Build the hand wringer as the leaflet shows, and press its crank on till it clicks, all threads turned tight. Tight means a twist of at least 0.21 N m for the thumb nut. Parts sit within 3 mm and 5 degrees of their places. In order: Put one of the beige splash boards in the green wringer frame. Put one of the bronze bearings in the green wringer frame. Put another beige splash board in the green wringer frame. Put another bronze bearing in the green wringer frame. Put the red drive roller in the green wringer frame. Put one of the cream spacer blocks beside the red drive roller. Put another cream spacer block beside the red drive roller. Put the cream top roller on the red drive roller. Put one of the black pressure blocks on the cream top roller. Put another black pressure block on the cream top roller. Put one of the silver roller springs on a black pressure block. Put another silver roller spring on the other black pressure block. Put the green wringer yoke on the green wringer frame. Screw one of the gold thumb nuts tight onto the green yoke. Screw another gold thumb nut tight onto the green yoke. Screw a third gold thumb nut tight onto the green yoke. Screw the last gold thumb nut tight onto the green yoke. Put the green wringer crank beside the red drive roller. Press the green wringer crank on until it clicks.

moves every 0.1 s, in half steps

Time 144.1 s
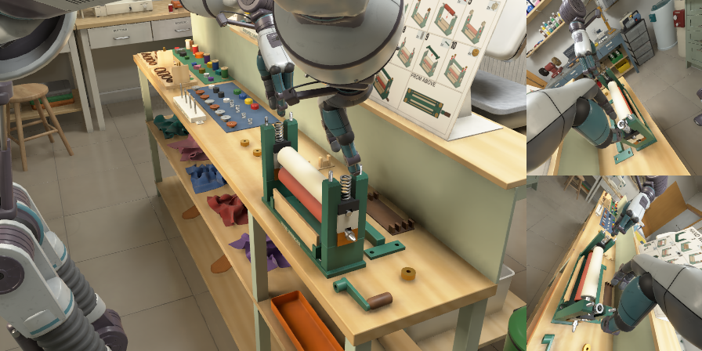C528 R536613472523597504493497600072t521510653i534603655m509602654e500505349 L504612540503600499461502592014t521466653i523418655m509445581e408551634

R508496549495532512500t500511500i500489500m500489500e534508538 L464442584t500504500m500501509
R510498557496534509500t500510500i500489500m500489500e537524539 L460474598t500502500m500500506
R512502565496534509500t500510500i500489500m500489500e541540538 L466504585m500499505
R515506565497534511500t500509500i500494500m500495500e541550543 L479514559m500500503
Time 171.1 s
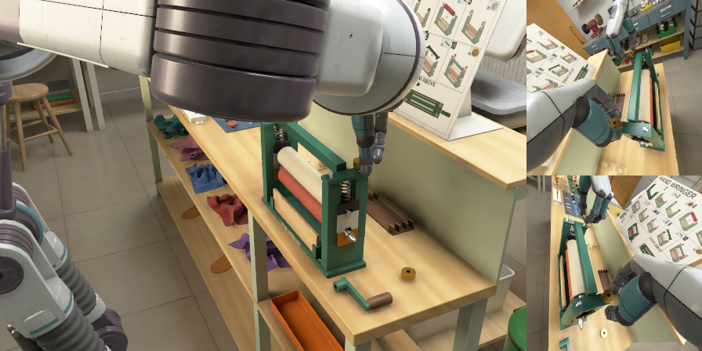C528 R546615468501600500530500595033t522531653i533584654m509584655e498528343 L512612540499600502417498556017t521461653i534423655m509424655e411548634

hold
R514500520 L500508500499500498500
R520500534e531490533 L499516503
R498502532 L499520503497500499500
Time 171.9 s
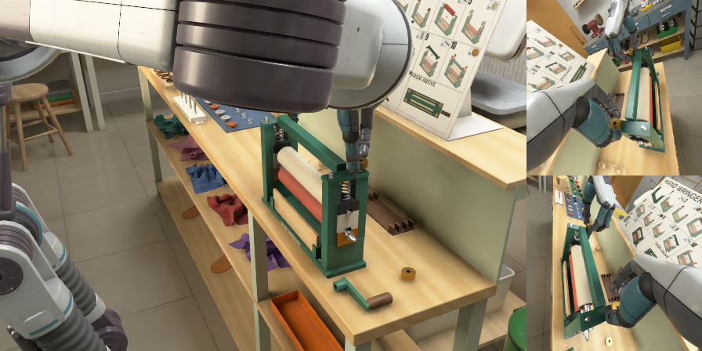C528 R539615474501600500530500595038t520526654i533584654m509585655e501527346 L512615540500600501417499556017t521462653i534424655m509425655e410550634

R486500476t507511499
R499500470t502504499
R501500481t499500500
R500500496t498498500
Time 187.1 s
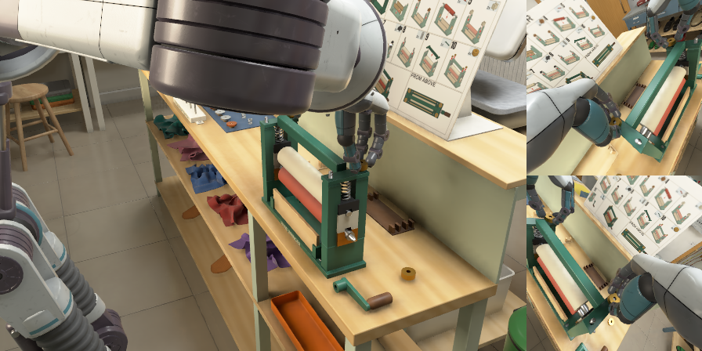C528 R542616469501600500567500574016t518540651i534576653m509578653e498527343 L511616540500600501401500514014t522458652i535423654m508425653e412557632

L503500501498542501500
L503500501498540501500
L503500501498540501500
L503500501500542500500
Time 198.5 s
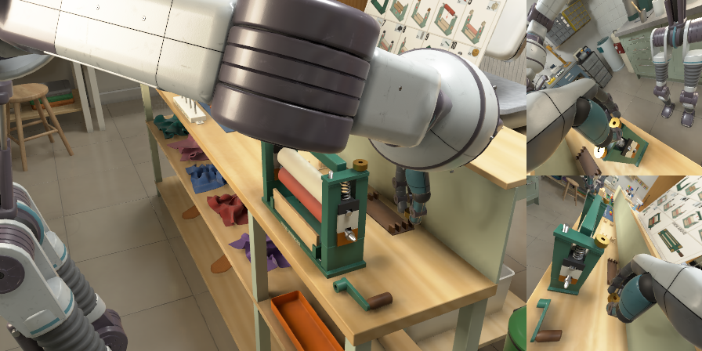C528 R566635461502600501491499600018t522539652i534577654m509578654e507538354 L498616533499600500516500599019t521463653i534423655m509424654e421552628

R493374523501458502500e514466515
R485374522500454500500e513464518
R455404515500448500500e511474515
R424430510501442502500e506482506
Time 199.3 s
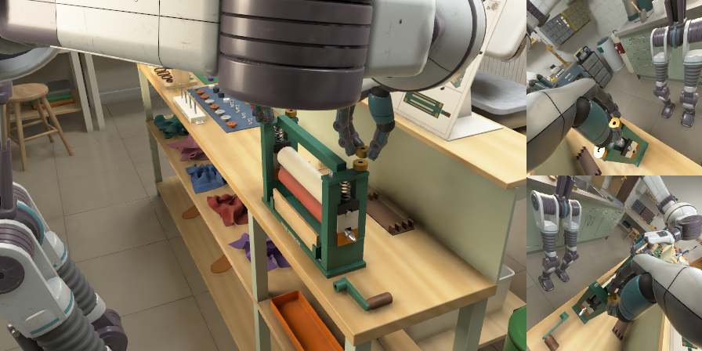C528 R539607464501600503428499569018t522539652i534577654m509578654e507530354 L498616533499600500516500599019t521463653i534423655m509424654e421552628

R423520492499468503500e498508497
R459524497499482503500
R483524498
hold
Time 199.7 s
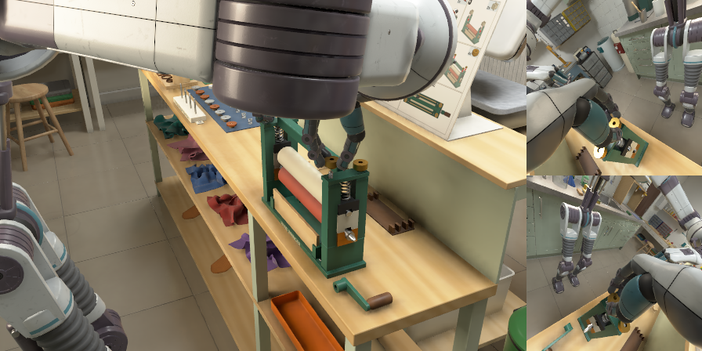C528 R529612463500600503418499557018t522539652i534577654m509578654e507532353 L498616533499600500516500599018t521463653i534423655m509424654e422552628

L500500500
hold
R497502499 Lt501492498i499504499
R499508498501498502500 Lt500497500i500501500m500501500
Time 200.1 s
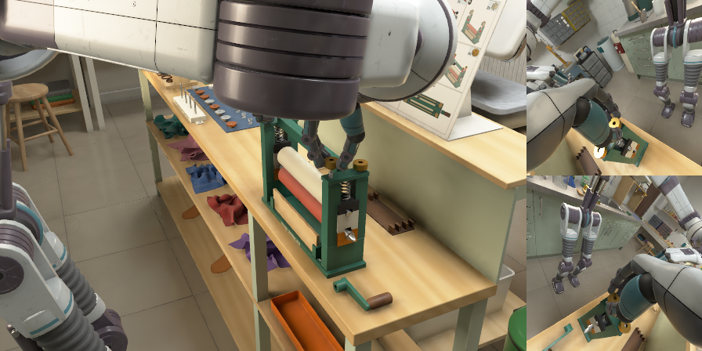C528 R528612462500600503418498557018t522539652i534577654m509578654e507532353 L498616533499600500516500599019t521463653i534423655m509424654e422552628

R499516498 Lt500501500i500499500m500499500
R500518500
R500516500 L501500502500502500500t500501500i500499500m500499500
R500508500 L504498514499516498500i500499500m500499500
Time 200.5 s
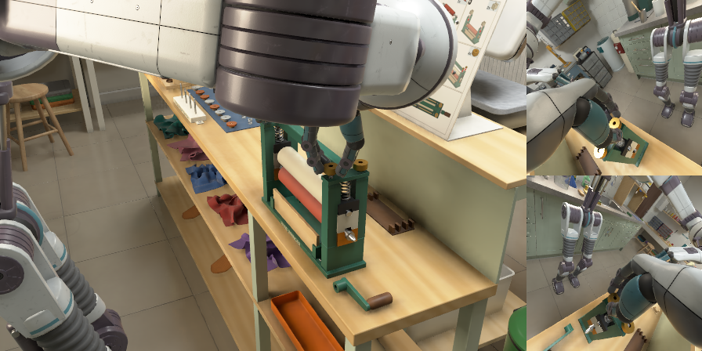C528 R528615462499600503417497556018t522540652i534577654m509578654e507533354 L498616533499600500517500599022t521465653i534422655m509423654e422552628

L505498527501528497500t500503500i500497500m500496500
L487500526502522499500t500505500i499494499m500493500
L469502518t500504500
L469502502i499499498m500501498e483494510
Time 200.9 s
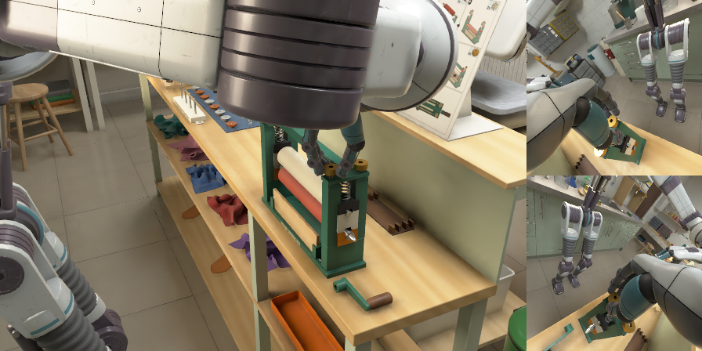C528 R528615462499600503417497556018t521540652i534577654m509579654e507533354 L496615537500600500530500596036t521469653i533415655m509410656e421553629

L484500489i500500499e501494502
L498500485i500501500m500504498e510496497
L503502489
Lm500501501
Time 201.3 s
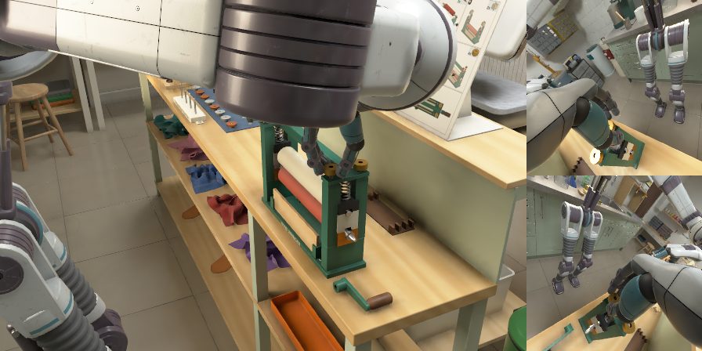C528 R528615462499600503417497556018t521539652i534577654m509578654e507533354 L494616535500600500530500596034t521469653i533415654m509414653e421552629

Lm500501501
hold
hold
Rt500503499i499498499m500498499 L487500482
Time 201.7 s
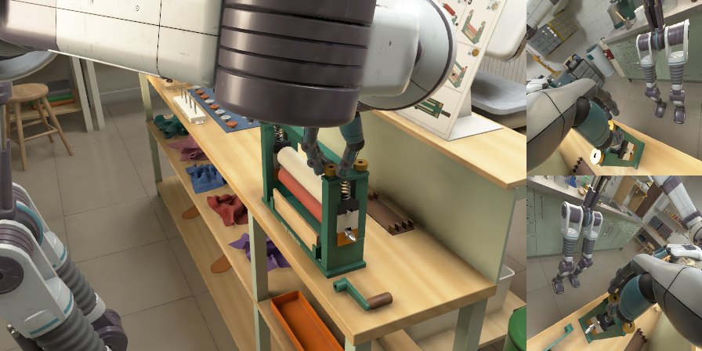C528 R528615462499600503417497556018t521539652i534577654m509578654e507533354 L494615535500600500530500596034t521469653i533415654m509415654e421552629

Rt500499500i500499500m500499500 L478500467
Ri500501500m500501500 L501500469
R498500501500498500500 L535500484
R486502508497484499500t500499500i500502500m500502500 L554500482
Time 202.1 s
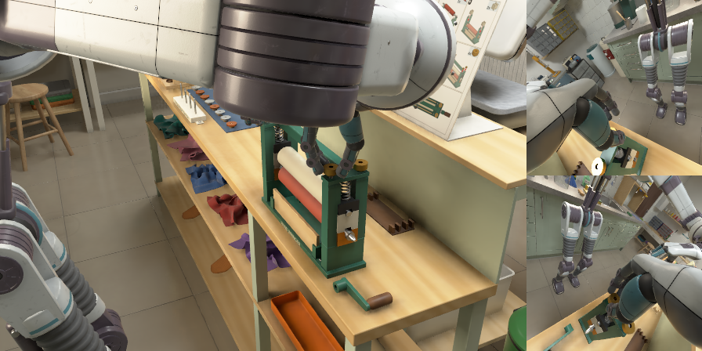C528 R528615463499600503417498556021t521537653i534578654m509579654e507533354 L494615530500600501529499596036t527472654i533415654m509415654e424553627

R475500512494472497500i500502500 L558500480t494496499e545500474
R464500498496478498500t501499499i500505500m500504500 L546500508499502498500t492491498e522496487
R465502476499490498500i500504500 L525500546t495489498e491494505
R497502463t501508498 L490498554t499497500e468496521
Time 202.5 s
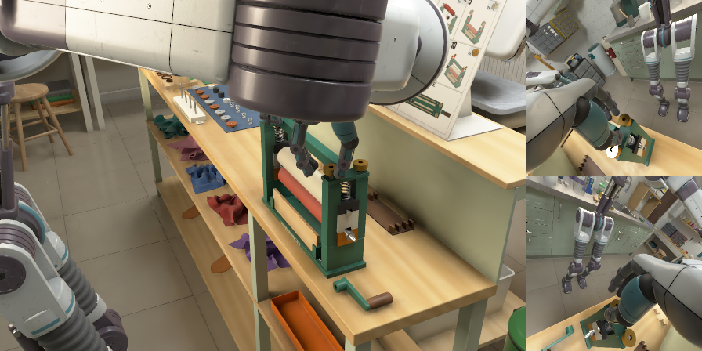C528 R524616461501600501410500544033t521529653i534582654m509583654e508533355 L504616532500600500530500595031t520466652i533415654m509414655e429553624

R537496472t500507498 L464496537t501502501e459494524
R553498499t500501500i500501500m500501500 L452500526e456496524
R544502528t500498501i500502500 L455502515i500506499e459496522
R532504546498500501500 L458506480i500504500e483502510
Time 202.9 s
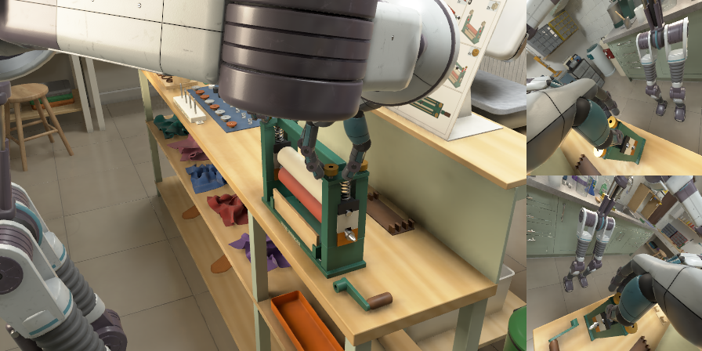C528 R530615460500600501410500544034t522534652i534583654m510592656e509533357 L495615537501600500530499595035t521468653i533415654m509410656e421552629

R520502551m499491498 L470504453t500501500i500501500m500506498e507504496
R489500548m500493499 L503500454m500503499e529504483
R460502538i498494499m500499500 L539500475m500501500e539502479
R455502503 L553502480m500499500e546504475
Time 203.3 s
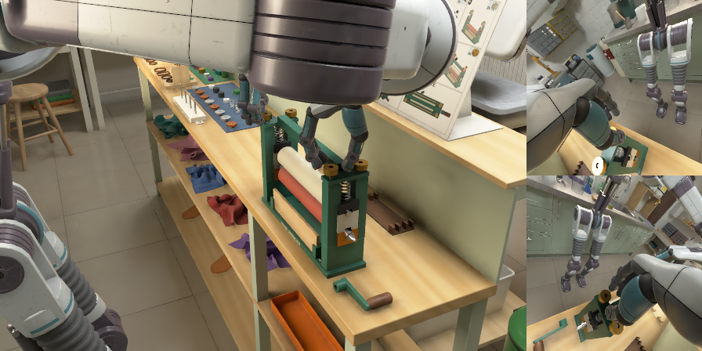C528 R528615469500600500410500544032t522532653i534585654m509583654e513533363 L494615530500600501530499595035t528471654i533416654m509416654e424552627

R472500468i500499500 L553500480t493497499
R475500450t500503500m500501500e467492452 L543498507t492492498
R470502446t506505500 L525500543t496491498
R498500453t508509499 L491498552t500498500
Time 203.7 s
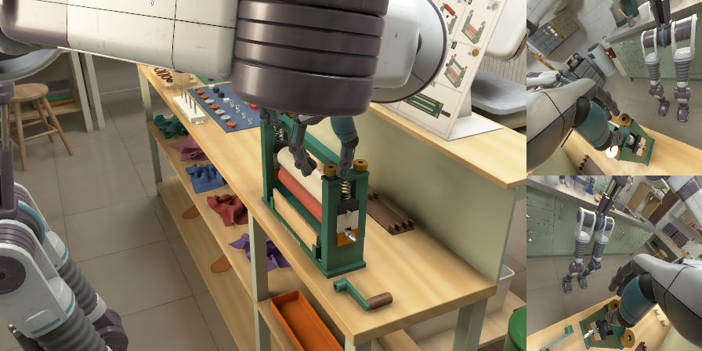C528 R523616461501600501410500544038t518526654i534584654m509584654e508532355 L504616532500600500530500595031t520466652i533416654m509414654e429552624

R537498469t506510499 L463500540m500501500
R554498501t501502500 L452502528t501503501
R545502529t499499500i500501500 L454504516
R533504548t498497500e531496545 L458504480t501501500i500504499m500505499e483496510
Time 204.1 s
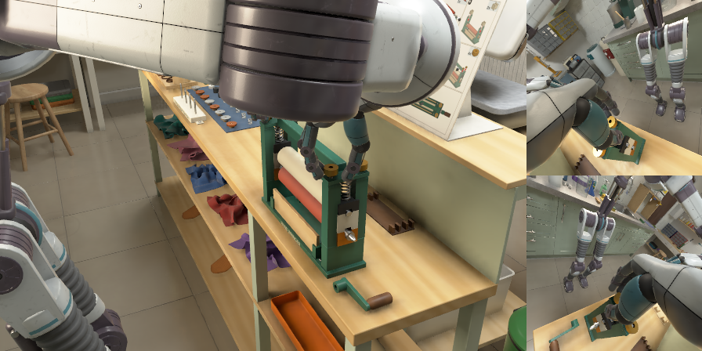C528 R530615460500600501410499544034t523533653i534584654m510592656e509533357 L495615537501600500530500595035t521469653i533415654m509410655e420553629

R520502551m499492498 L470502453i500501500m500507499e510498497
R489500548i499496500m500494499 L505500453e530500485
R458502536i498493499m500499500 L538502473i500499500m500501500e539504479
R457500502 L553500480m500499500
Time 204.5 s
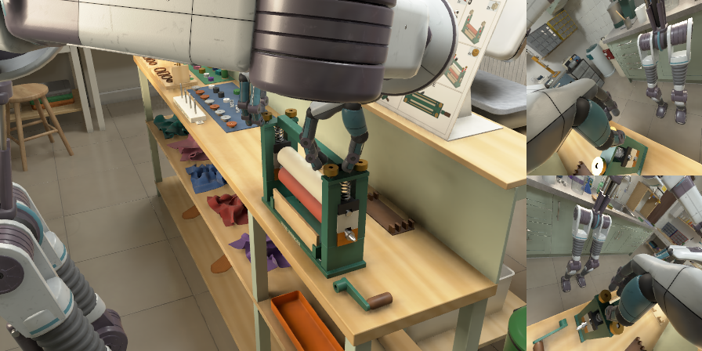C528 R528615469500600500410500544032t521531653i534585655m509584654e513532363 L495616530500600501530499595035t528472654i533416654m509417654e424552627

R469500467i500499500 L553500480t493496499
R474502448i500501500m500501500 L542500508t492492499
R473502446t506504500 L525498543t495491499
R500502453t509509500i500501500 L491498552t499498500
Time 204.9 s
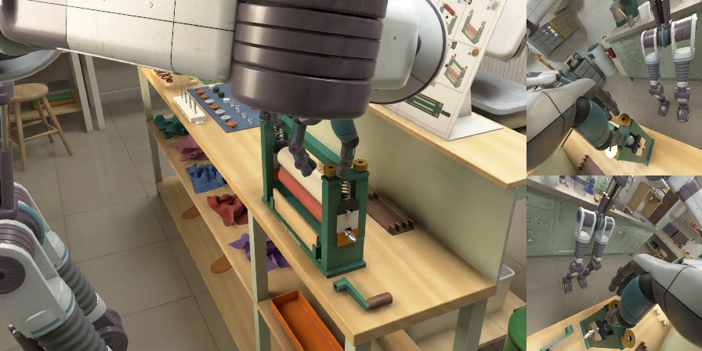C528 R523616461501600501410500544039t519526653i533584654m509585654e508533355 L504616532500600500530500595032t520467653i533415654m509415655e429553624

R537498472t506509500e496494493 L465498539t501501500e460492523
R552498502t501502500 L452502528e457490525
R545500529t499499500 L454504516t501502500i500506500e461492521
R532502546t498498500 L457506481t501501500
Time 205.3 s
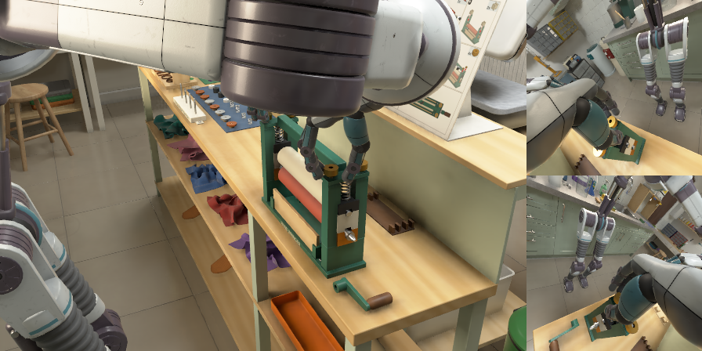C528 R530615460500600501410499544035t523533653i533585654m510592656e509532357 L495616537501600500530500595035t521468653i533415654m509410656e421552629

R520502551m499492498 L470502453i500501500m500507498
R489502548m499493499 L502500452
R460502538i499493499m500499500 L538500473i500499500m500501500
R457502502i500497500 L554500482m500499500
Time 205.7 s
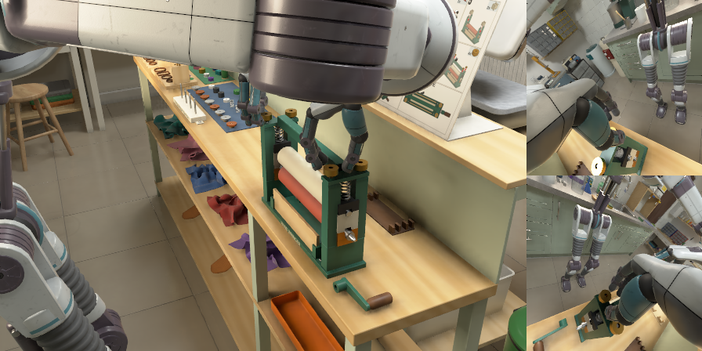C528 R528616469500600500410500544032t522531653i534585655m509583654e513533363 L494616530500600501530499595034t528471654i533416655m509417654e424553627

R471500466i500499500 L552500479t493497500e548500474
R474500448i500501500e470494453 L533500497t491492499m500499500e523496489
R470502448t506504500 L513498522t495492499e494496506
R492500463t508509499 L501496530t499497500e484496509
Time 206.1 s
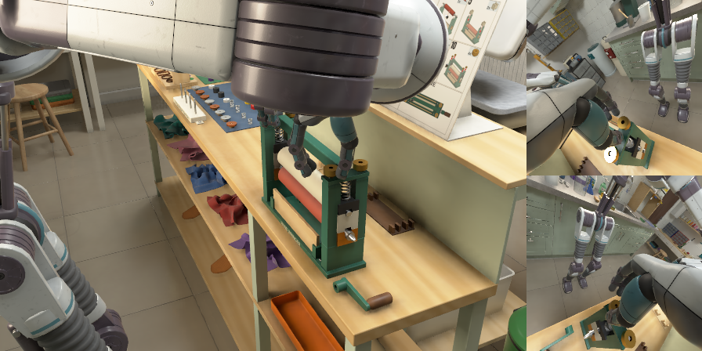C528 R523616461501600501410500544039t519525654i534584654m509584654e508532355 L502616530500600500530500595032t519468653i533416655m509415654e429553624

R521496485t505509499 Lt502500500
R530498499t501502500 Lt502501500
R517504502t499499500
hold
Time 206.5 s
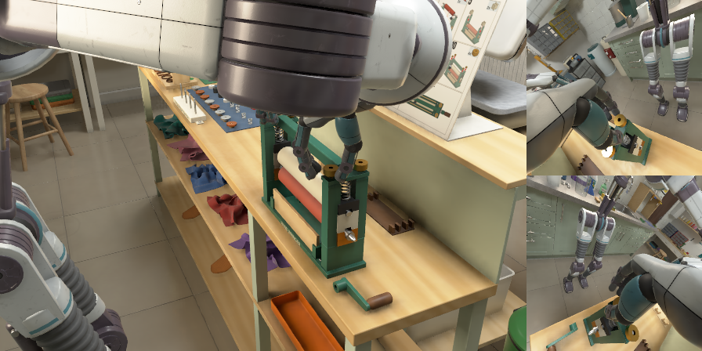C528 R526616460500600500410500544032t523533653i534585654m509584654e508532355 L502616533501600500530500595032t521468653i533416655m509415654e428553625

hold
hold
R497498499
R498500501 L497500502
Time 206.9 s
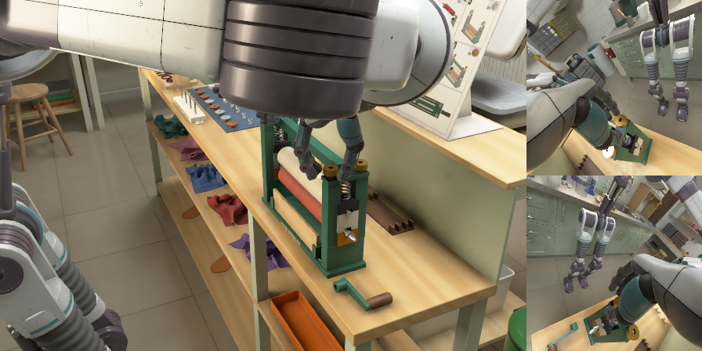C528 R526615459500600501410500544033t522531653i534585654m509585654e508532355 L502616532501600500530500595032t521468653i533415655m509415654e428553625

R500500500
R500500500 L498500501
hold
hold
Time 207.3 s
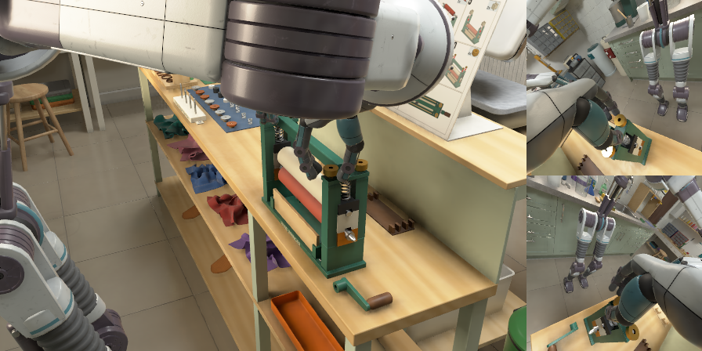C528 R526616459500600500410500544033t522531653i534585654m509585654e508532355 L501616533501600500530500595032t521468653i533415655m509415654e427553625

hold
R508500490 L510500508
R518500487 L513500518
R525500504 L495500524
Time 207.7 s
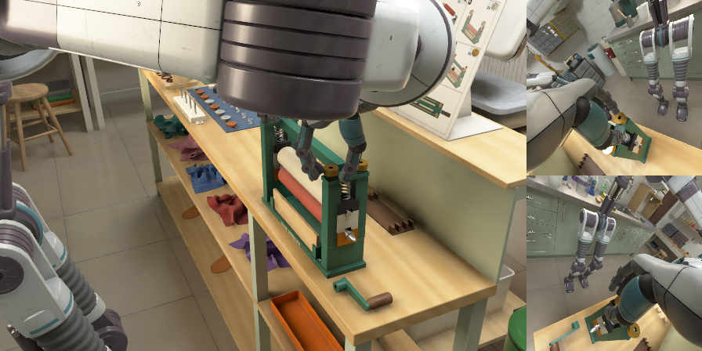C528 R528615458500600501410500544034t522531653i534585654m509586655e507532354 L502616534501600500530500595034t521468653i534412655m509415654e428553625

R528500528 L470502524
R526500545m499494499 L455504522i500506499
R519502552m499491498e527496542 L453502514i500507498
R488502551m499493498e520494530 L457504481
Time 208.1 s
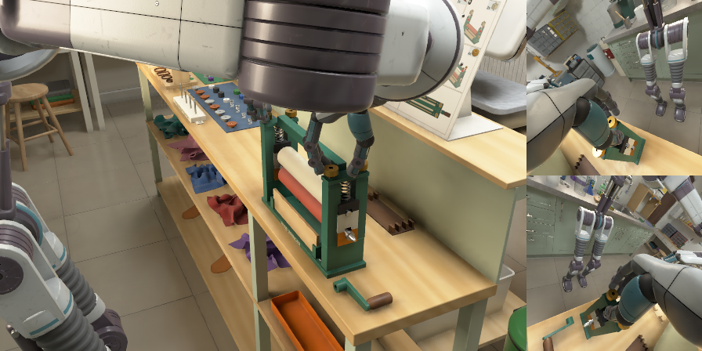C528 R531615464500600500410500543035t522531653i535589655m509585655e512533361 L495616537501600500530500595035t521468653i534416654m508410655e420553629

R459502540i499495499m500499499 L468502454i500501500m501506499
R454504501m500501500 L500502453i500498501e530502485
R472498463 L537496472m500501500e539496479
R474496448t500504500 L552496479e546498475
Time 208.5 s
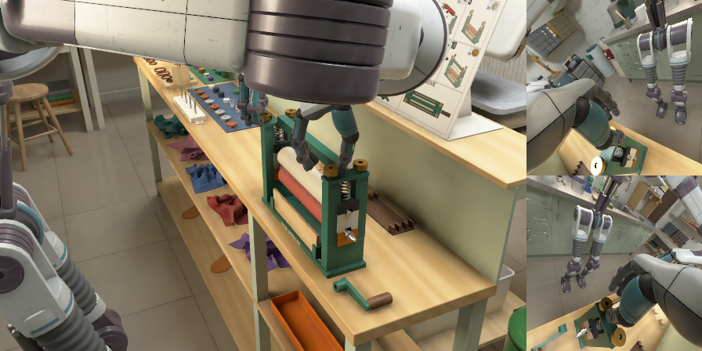C528 R525615467501600500410501544037t516527653i534584654m509584654e511532360 L494616531501600501530499595035t527471654i534416655m509416654e424552627

R471502450t506506500 L551500477m500499500e545506474
R501502455t509512500 L541500506t493492499e522502487
R541498467t507514499 L524498544t496491498e491496505
R554498496t502505499 L494500557t499497499e467494519
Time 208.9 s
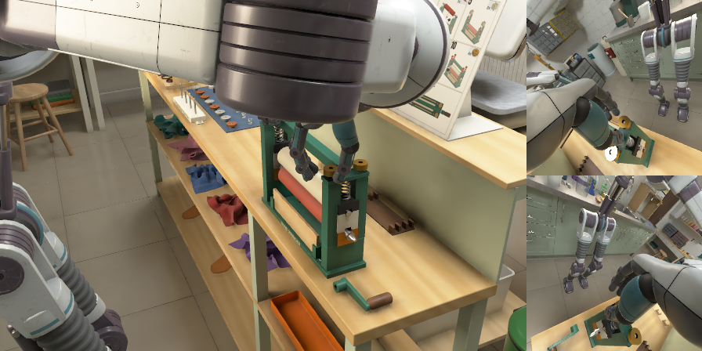C528 R526615457501600501410500544031t523533653i534584654m509584654e507532354 L503616532500600501530499595033t520469653i534415655m509415654e429553624

R540502528t499499500 L469504542t501500500
R531500549 L454502525
R520500551t498497500m499492498 L452502512i500506499
R487502549m500493499 L456502480m500506499
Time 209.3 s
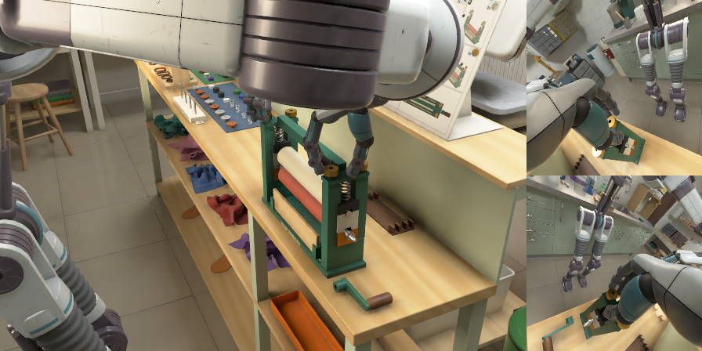C528 R532615465500600500410500544035t522532653i535590655m509585654e512533361 L495616537501600500530500595036t521469653i534415655m509410656e420552629

R456502540m500499500e508496514 L469502451i500501500m500507499
R455500503i499497500 L502500452
R473498465i499500500m500502500 L536498474i500499500m500500499
R474502448t500504500 L553500480m500499500e547500477
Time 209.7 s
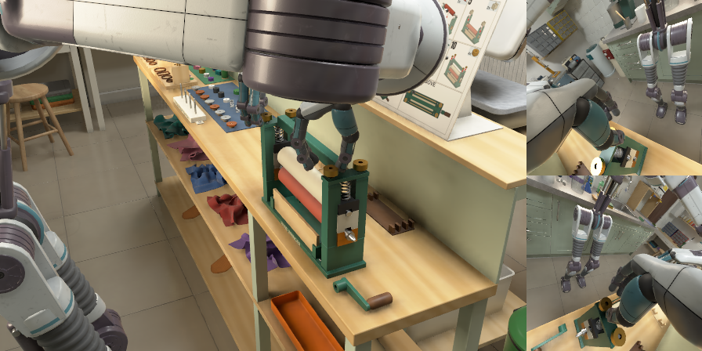C528 R525615467501600500410501544037t515527653i533584654m509584654e511532360 L494616530500600500530499595034t527471654i534416655m509417654e424553627

R471502450t507506500i500501500 L554500478e548498474
R502502452t510512499 L542500505t492493499e523498489
R540498465t507514498 L524496544t495491498e491496505
R551498496t502505499 L493498555t499497499e467496519
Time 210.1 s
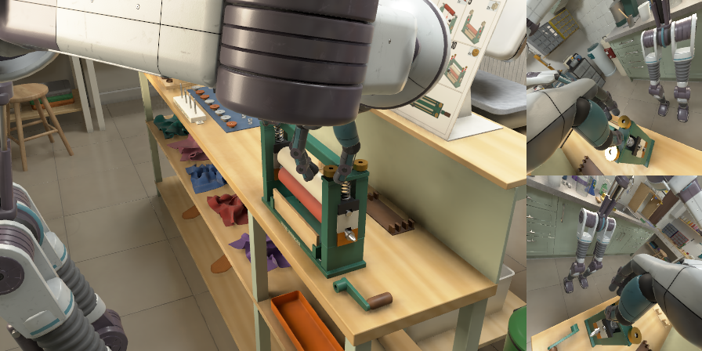C528 R526616457501600501410500544032t523533653i533585654m509585654e507532354 L503616532500600500530499595033t520469653i534415655m509415654e429553624

R539500531t499499500 L469500542t501500500e459496524
R529500550t498497501 L452502526e457496525
R520502551m499492499 L453504514i499505499e459498522
R488500547i500497500m499493499 L456504480e482500508
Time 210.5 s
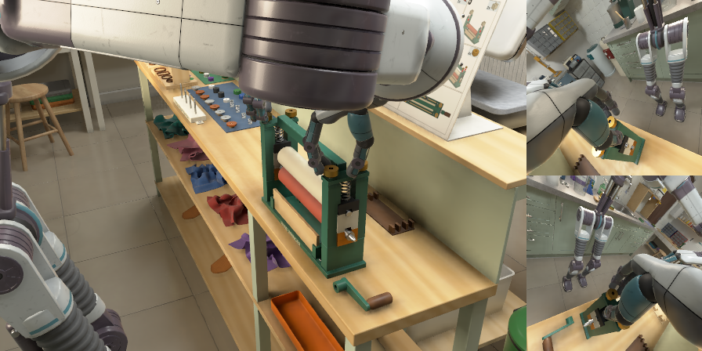C528 R532616465500600500410500544036t522532653i534590655m509586654e512533361 L495616537501600500530500595036t521469653i534415655m509410656e420552629

R456500540i499494499m500498500 L469500451t501500500i500501500m500507498
R454500504m500501500 L502500452
R471500466 L536500474m500501500
R475500450i500501500e468494454 L553498480m500499500
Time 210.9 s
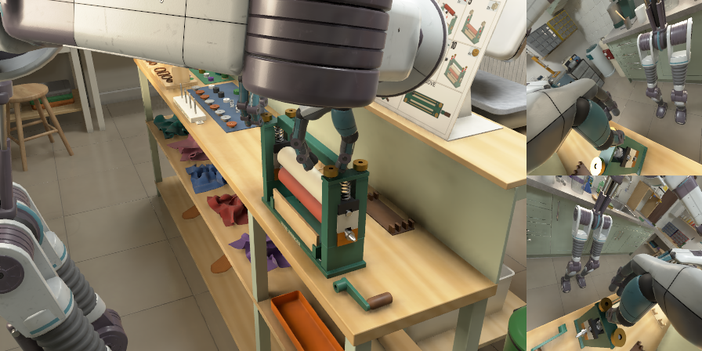C528 R525615467501600500410501544037t515526653i533584654m509584655e511533360 L494616531500600501530499595034t526471654i534416655m509416654e424553627

R472502449t507506500e469494455 L554498478t494498499
R502502452t510512499e477496469 L541498506t492493499
R539502463t507514498e494500490 L521500543t495492499
R554496496t502505499 L496496556t500497500
